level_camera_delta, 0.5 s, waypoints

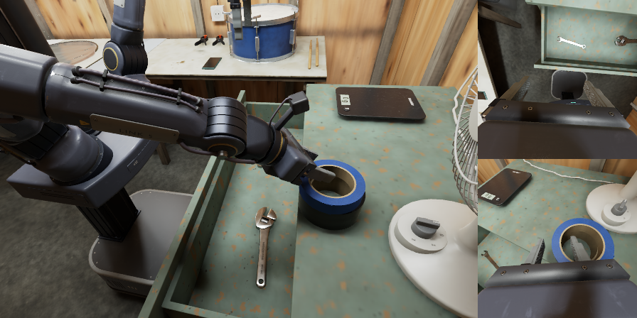R 125 354 359, 74 63 23, 29 0 -96, 52. L -4 202 765, 0 100 0, -22 0 -98, 110. Camera 581, -6 67 74, 100 9 0

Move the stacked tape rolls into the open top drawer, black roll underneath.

R502516502489500535500 L500499500
